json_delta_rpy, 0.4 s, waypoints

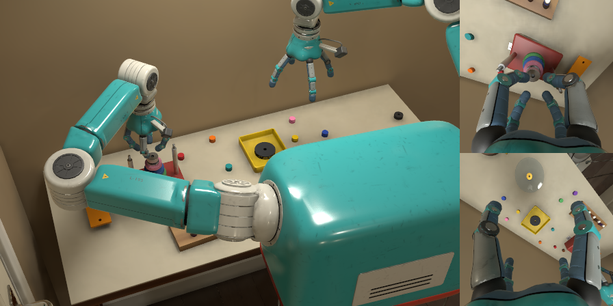R 419 11 306, 0 0 -100, 0 100 0, 126, tips 0 -73 123, 72 0 123, 0 72 123, -72 0 123. L 416 394 176, 0 0 -100, -96 29 0, 33, tips 0 23 123, 23 0 122, 0 -23 123, -23 0 123. Base. Camera -665 475 1230, 68 -18 -71, -26 -97 0

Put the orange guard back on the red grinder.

{"right": {"position": {"x": 0.3, "y": -0.1, "z": -0.1}, "rotation": {"roll": 0.0, "pitch": -0.1, "yaw": 0.0}}, "left": {"position": {"x": -2.4, "y": 40.9, "z": 22.9}, "rotation": {"roll": 0.0, "pitch": 0.5, "yaw": 48.8}, "grip": 0.28, "thumb": {"thumb_x": 0.0, "thumb_y": 1.3, "thumb_z": 0.1}, "index": {"index_x": 0.7, "index_y": 0.0, "index_z": 0.2}, "middle": {"middle_x": 0.0, "middle_y": -0.1, "middle_z": 0.2}, "ring": {"ring_x": -0.9, "ring_y": 0.0, "ring_z": 0.2}}, "base": {"forward": 0.4, "left": 0.0, "turn_left": 0.0}}
